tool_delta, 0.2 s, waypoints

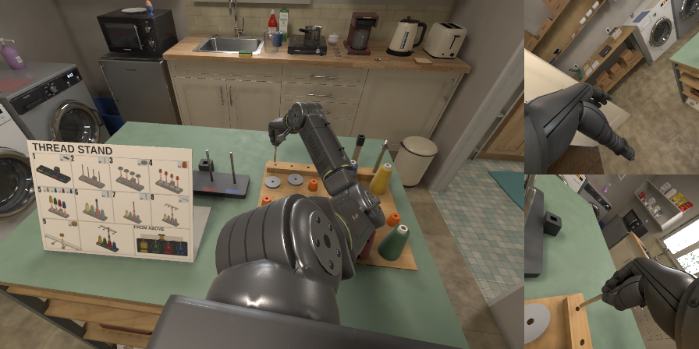R 48 484 698, -1 98 19, -60 -16 78, 0, tips 13 33 104, 20 43 105, 6 45 105, -8 33 50, -17 32 46. L -417 146 -172, 0 100 0, 99 0 -17, 81, tips 13 10 103, 18 -89 104, 3 -90 105, -11 -90 102, -24 -88 86. Base. Head -80 42. Camera 615, 0 67 74, 100 0 0

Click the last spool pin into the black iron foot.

R526518469499502491500t501509497i499495498m499496498r500500500l500500500 L500500500 B500500500
